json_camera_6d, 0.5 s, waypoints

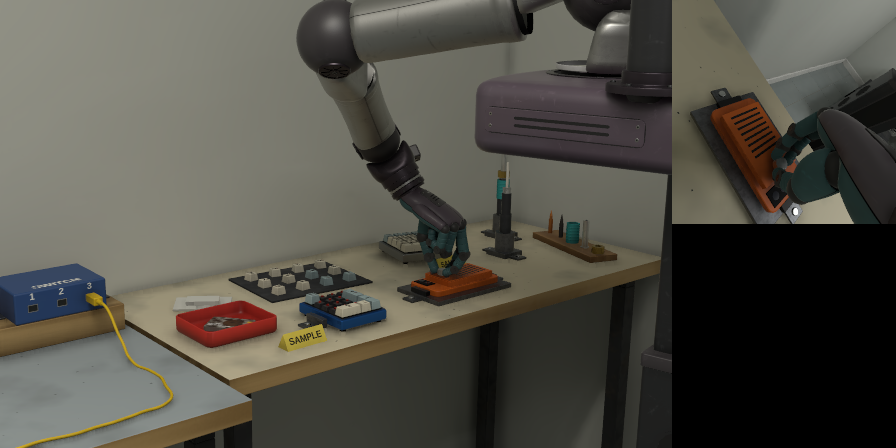R 173 71 1606, -1 97 25, 91 11 -39, 7, tips 13 37 123, 24 57 125, 6 60 124, -10 43 56, -22 42 51. Base. Camera 1311, 0 -97 -24
{"arm": {"position": [0.173, 0.071, 1.606], "rotation": [0.407, -0.226, 0.885, 0.913, 0.113, -0.391], "gripper": 0.007, "thumb": [0.013, 0.037, 0.123], "index": [0.024, 0.057, 0.125], "middle": [0.006, 0.060, 0.124], "ring": [-0.010, 0.043, 0.056], "little": [-0.022, 0.042, 0.051]}, "base": [0.000, 0.000, 0.000]}

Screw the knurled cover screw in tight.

{"arm": {"position": [0.176, 0.069, 1.608], "rotation": [0.987, -0.035, 0.157, 0.161, 0.240, -0.957], "gripper": 0.000, "thumb": [0.014, 0.041, 0.122], "index": [0.023, 0.055, 0.124], "middle": [0.006, 0.058, 0.124], "ring": [-0.010, 0.042, 0.056], "little": [-0.022, 0.042, 0.051]}, "base": [0.000, 0.000, 0.000]}
